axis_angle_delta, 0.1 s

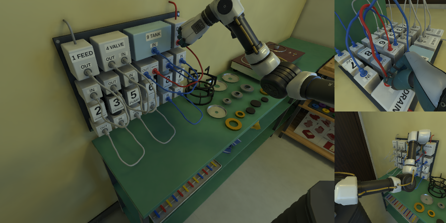R 548 -583 1180, 47 -61 -63, 54 77 -34, 0, tips 18 39 125, 17 55 126, 6 43 67, -9 40 60, -21 40 54. Base. Camera 436 169 1481, 17 -72 -67, -97 -24 1

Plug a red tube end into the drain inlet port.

position: 1.0 -0.8 0.1; rotation: -0.49 -0.87 -0.06 1.3; thumb: -0.2 1.7 -0.6; index: 0.1 -1.7 -0.7; middle: 0.0 0.1 0.0; ring: -0.1 0.2 -0.1; little: 0.0 0.1 0.0
